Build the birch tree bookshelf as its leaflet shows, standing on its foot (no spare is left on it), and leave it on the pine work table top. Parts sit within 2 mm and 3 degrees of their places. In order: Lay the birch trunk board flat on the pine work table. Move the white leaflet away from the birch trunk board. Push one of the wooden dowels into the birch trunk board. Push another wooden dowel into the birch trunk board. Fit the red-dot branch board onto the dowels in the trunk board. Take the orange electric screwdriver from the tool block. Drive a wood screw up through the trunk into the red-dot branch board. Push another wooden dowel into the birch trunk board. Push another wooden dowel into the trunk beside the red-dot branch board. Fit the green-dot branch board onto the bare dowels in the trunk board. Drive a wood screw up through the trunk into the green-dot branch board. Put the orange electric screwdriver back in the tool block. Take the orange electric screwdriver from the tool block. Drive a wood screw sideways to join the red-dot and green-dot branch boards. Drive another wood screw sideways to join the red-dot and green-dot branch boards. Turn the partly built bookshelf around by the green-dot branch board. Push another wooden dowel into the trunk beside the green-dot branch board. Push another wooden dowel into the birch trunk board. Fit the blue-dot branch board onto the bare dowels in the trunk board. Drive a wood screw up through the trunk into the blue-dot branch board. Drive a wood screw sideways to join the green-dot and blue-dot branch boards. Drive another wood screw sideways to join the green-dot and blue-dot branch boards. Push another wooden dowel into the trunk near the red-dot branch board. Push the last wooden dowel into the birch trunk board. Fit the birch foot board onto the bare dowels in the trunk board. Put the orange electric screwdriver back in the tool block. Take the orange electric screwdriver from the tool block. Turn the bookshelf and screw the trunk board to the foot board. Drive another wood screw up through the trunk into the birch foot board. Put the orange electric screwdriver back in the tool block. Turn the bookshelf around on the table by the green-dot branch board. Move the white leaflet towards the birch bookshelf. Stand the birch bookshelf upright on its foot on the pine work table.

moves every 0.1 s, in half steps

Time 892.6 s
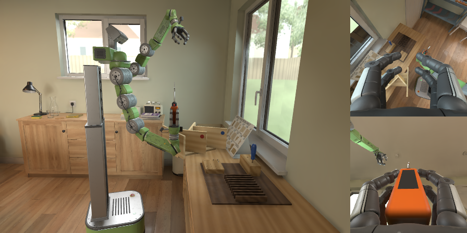C512 R500557554500400499500501400034t518475645i518525645m482525646r482475646e434589581 L513447612532577445413500450031t518523647i518477646m482477646r482523646e445457664

hold
hold
hold
hold
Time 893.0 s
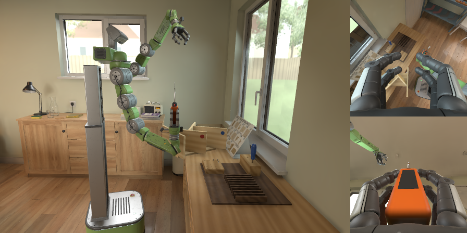C512 R501557554500400499500501400034t518475645i518525645m482525646r482475646e435588581 L513447611532577445413500450031t518523647i518477646m482477646r482523646e445457664

R496498504 L492502506
R496506504e502510500 L494510506e502512500
R496516504e502522500 L496520504e502520500
R498524502e502530500 L496526502e502528500
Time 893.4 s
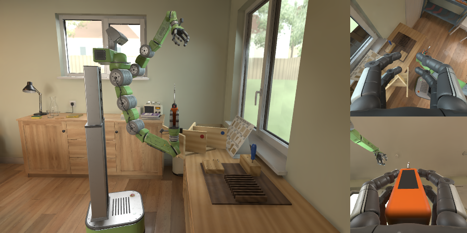C512 R500560554500400499500501400034t518475645i518525645m482525646r482475646e435591581 L513450612532577445413500450031t518523647i518477646m482477646r482523646e445460664

R498530500e502534500 L496534502e502536500
R498538500e504540498 L494542502e502544500
R496546502e504542498 L494548504e502550500
R496548502e506540498 L494552504e504554500
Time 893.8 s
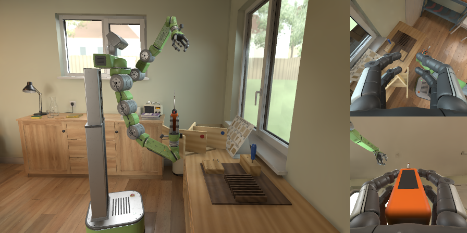C512 R500570554500400499500501400034t518475645i518525645m482525646r482475646e435599581 L513460611532577445413500450031t518523647i518477646m482477646r482523646e445469664

R496544502e506540498 L494548504e504550500
R498540502e504540498 L494544502e504544498
R498538502e502542498 L494540502e502540500
R496538502e502542500 L494540502e502540500
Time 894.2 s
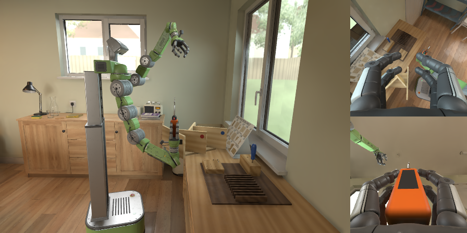C512 R501579554500400499500501400034t518475645i518525645m482525646r482475646e435608581 L513469611532577445413500450031t518523647i518477646m482477646r482523646e445479664

R496538502e502542500 L496542504e502542500
R498540500e504542498 L496542504e504544500
R498538500e502544498 L496542504e502542500
R498538502e502544500 L494542502e502544500
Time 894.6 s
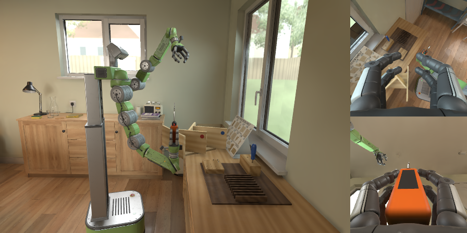C512 R501588554500400499500501400034t518475645i518525645m482525646r482475646e435617581 L513479612532577445413500450031t518523647i518477646m482477646r482523646e445488664

R496540502e502542500 L494544502e502546498
R496540502e502542500 L494542502e502544500
R498538502e502542500 L496540502e502540500
R498540502e502542500 L496542504e502544500
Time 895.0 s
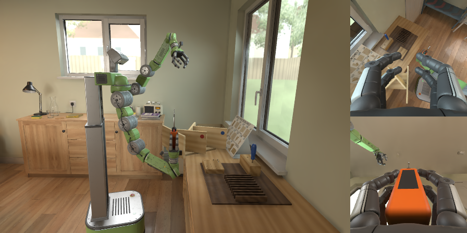C512 R500597554500400499500501400034t518475645i518525645m482525646r482475646e435626581 L513488611532577445413500450031t518523647i518477646m482477646r482523646e445497664

R498538502e502542500 L496542504e502544500
R498540502e502542498 L494542502e502544500
R496538502e502542500 L494540502e502542500
R496538500e502542498 L494542502e502544500
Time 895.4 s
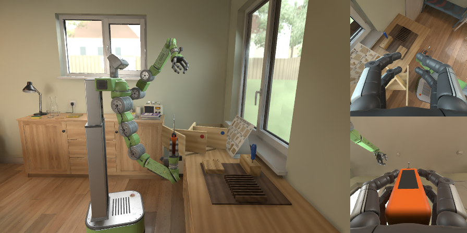C512 R500607554500400499500501400034t518475645i518525645m482525646r482475646e435635581 L513497612532577445413500450031t518523647i518477646m482477646r482523646e445506664

R498536500e502542500 L496540504e502542500
R498538502e502544500 L496542502e502542500
R498542502e502544500 L496544502e502546500
R498542502e502544500 L496544502e502546500
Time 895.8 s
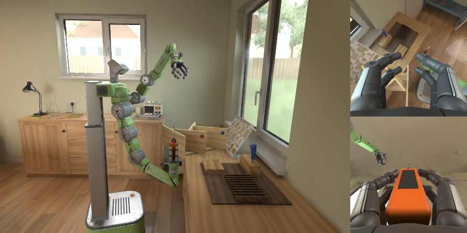C512 R500616554500400499500501400034t518475645i518525645m482525646r482475646e435644581 L513506611532577445413500450031t518523647i518477646m482477646r482523646e445515664

R498540500e502544500 L496542504e502544500
R496538502e500544500 L494542504e502544500
R496540502e502542500 L494542502e502546500
R498538502e502540500 L496540502e502542500
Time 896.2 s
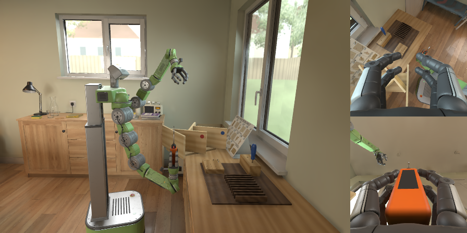C512 R500625554500400499500501400034t518475645i518525645m482525646r482475646e435654581 L513515612532577445413500450031t518523647i518477646m482477646r482523646e445525664

R498538500e502542500 L496540502e502540500
R498536500e500544500 L496540502e502540500
R498534502e498544500 L496536502e502538500
R498526502e496542502 L496528504e500530500
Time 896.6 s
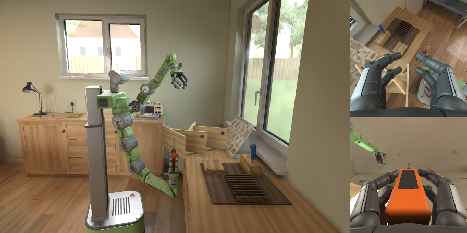C512 R500633554500400499500501400034t518475645i518525645m482525646r482475646e435663581 L513524611532577445413500450031t518523647i518477646m482477646r482523646e445533664

R498518502e498532502 L496522504e500522500
R496510502e502516500 L494514502
R496502502e502504498
hold
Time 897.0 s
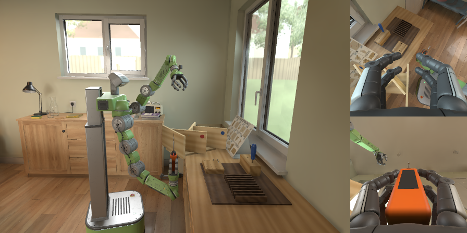C512 R500636554500400499500501400034t518475645i518525645m482525646r482475646e434667581 L513526612532577445413500450031t518523647i518477646m482477646r482523646e445536664

hold
hold
R498502502 L496504504
R498508502e502510500 L496510504e502512500
R498516502e502522500 L498520502e502520500
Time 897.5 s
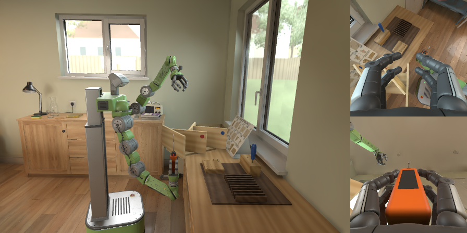C512 R500637554500400499500501400034t518475645i518525645m482525646r482475646e435668581 L513528612532577445413500450031t518523647i518477646m482477646r482523646e445537664

R498524500e500532500 L496526502e502528500
R498532500e502536500 L496534502e502536500
R498540500e502540498 L496542502e502544500
R498546502e504542498 L496548502e502550500
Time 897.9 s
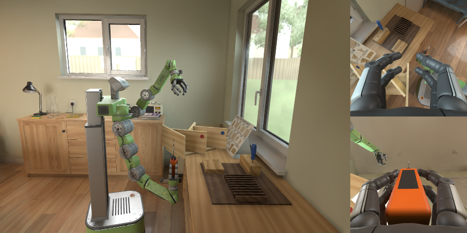C512 R500646554500400499500501400034t518475645i518525645m482525646r482475646e435675581 L513536612532577445413500450031t518523647i518477646m482477646r482523646e445545664

R498552502e508542498 L496554502e504558500
R498548502e506542498 L496552502e502554500
R498540502e502542498 L496546502e502546500
R498536500e502542500 L494540504e502542500
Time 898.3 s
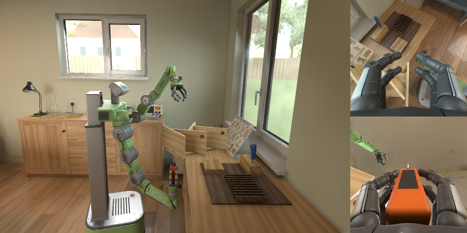C512 R500656554500400499500501400034t518475645i518525645m482525646r482475646e435684581 L513546612532577445413500450031t518523647i518477646m482477646r482523646e445556664

R498538500e502542500 L494540504e502542500
R498540500e502542500 L496542502e502544500
R498538502e500542500 L498540502e502540500
R498538502e502542500 L496542502e502542500
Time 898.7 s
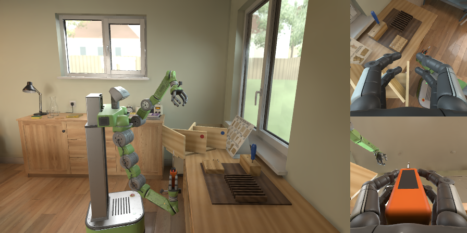C512 R500664554500400499500501400034t518475645i518525645m482525646r482475646e435693581 L513554612532577445413500450031t518523647i518477646m482477646r482523646e445564664

R498538502e502542500 L496540502e502542500
R498536500e500542500 L496540502e502542500
R498538500e502542500 L496542502e502544500
R498540500e502542500 L496540502e502542500
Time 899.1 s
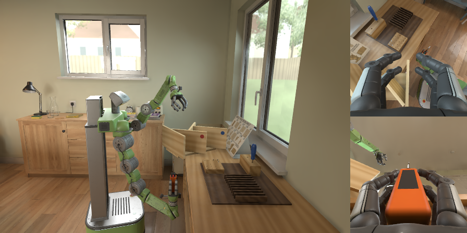C512 R500674554500400499500501400034t518475645i518525645m482525646r482475646e435702581 L513564612532577445413500450031t518523647i518477646m482477646r482523646e445574664

R498538502e500542500 L496540502e502540500
R498538502e502542500 L496542502e502544500
R498538502e502542500 L496540502e502544500
R498538500e502542500 L496540502e502540500
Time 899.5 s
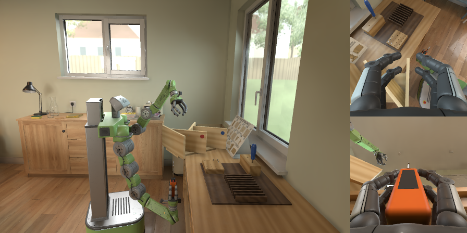C512 R500683554500400499500501400034t518475645i518525645m482525646r482475646e435711581 L513573612532577445413500450031t518523647i518477646m482477646r482523646e445583664

R498538500e502542500 L496540502e502542500
R498540500e502542500 L496542502e502544500
R500538502i500450468m500449468r500551468e502542500 L498540502e502542500
R500536502e500542500 L498540502e502540500
